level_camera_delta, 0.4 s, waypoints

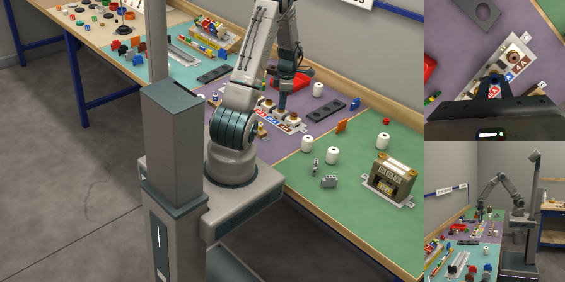R 294 903 1389, 1 100 0, -7 0 -100, 22. Base. Camera 968, 2 62 79, 100 -3 0

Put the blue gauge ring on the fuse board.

R500510500500500500478 B500500500
